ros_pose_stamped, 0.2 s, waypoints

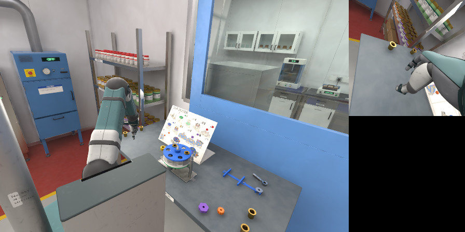R 591 -353 92, -1 0 -100, 82 -57 -1, 34, tips 15 13 125, 15 80 126, 7 44 74. Base. Camera -417 87 729, 72 -57 -40, -61 -79 5
pose: {position: {x: 0.5912, y: -0.3530, z: 0.0921}, orientation: {x: -0.885, y: -0.465, z: 0.005, w: 0.004}}
gripper: {position: 0.0335}
thumb: {thumb_x: 0.0148, thumb_y: 0.0134, thumb_z: 0.1246}
index: {index_x: 0.0154, index_y: 0.0801, index_z: 0.1256}
middle: {middle_x: 0.0066, middle_y: 0.0437, middle_z: 0.0740}
base: {forward: 0.0000, left: 0.0000, turn_left: 0.000}

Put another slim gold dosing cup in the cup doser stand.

pose: {position: {x: 0.7127, y: -0.3489, z: 0.0703}, orientation: {x: -0.863, y: -0.505, z: -0.001, w: -0.001}}
thumb: {thumb_x: 0.0148, thumb_y: 0.0135, thumb_z: 0.1246}
index: {index_x: 0.0144, index_y: 0.0803, index_z: 0.1256}
middle: {middle_x: 0.0066, middle_y: 0.0432, middle_z: 0.0733}
base: {forward: 0.0008, left: 0.0000, turn_left: 0.000}
